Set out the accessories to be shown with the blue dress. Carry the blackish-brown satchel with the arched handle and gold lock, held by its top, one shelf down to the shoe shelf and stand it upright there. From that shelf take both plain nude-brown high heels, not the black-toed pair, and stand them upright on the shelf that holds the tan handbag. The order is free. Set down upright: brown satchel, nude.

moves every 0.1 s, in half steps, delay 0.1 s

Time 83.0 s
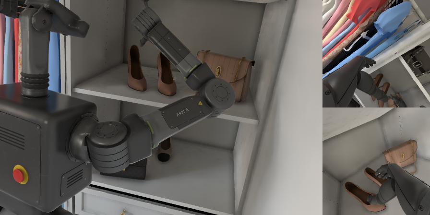C520 R495535517464553577590498544068t515505624i521588625m504588625r487589622l472590609e544559439 L409507479587503549549491413096t515512623i521394624m504394625r487393622l472396602e311537424

hold
hold
R500502503
R501502504
hold
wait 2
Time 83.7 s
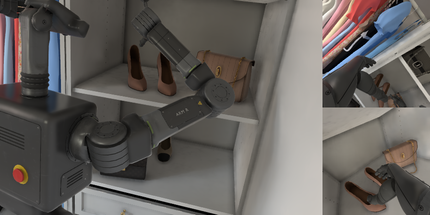C520 R495536517464553577590498543068t515505624i521588625m504588625r487589622l472590609e544559440 L409507479587503549549491413096t515512623i521394624m504394625r487393622l472396602e311537424

hold
hold
hold
hold
hold
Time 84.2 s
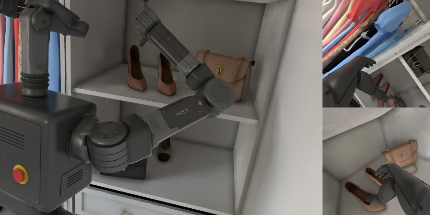C520 R495536517464553577590498543068t515505624i521588625m504588625r487589622l472590609e544559440 L409507479587503549549491413096t515512623i521394624m504394625r487393622l472396602e311537424

hold
